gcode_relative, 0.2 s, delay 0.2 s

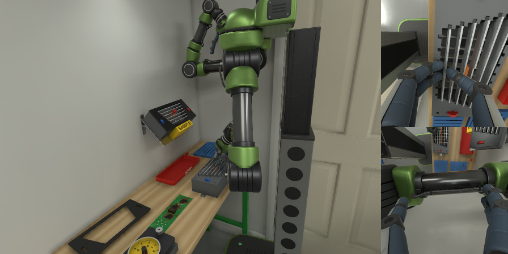R 253 -228 1514, 0 0 -100, 100 0 0, 126, tips 0 -75 146, 12 74 147, -12 74 147. L 201 48 939, 4 0 -100, 99 -12 4, 4, tips 0 11 145, 12 -10 146, -12 -10 147. Base. Camera -54 969 1471, 40 -86 -31, -92 -40 -7

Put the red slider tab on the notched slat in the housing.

T2 G91 G1 X0.0 Y0.0 Z0.0 A0.0 B0.0 C0.0 S7.9
T2 M100 (thumb) 0.0 1.9 0.0
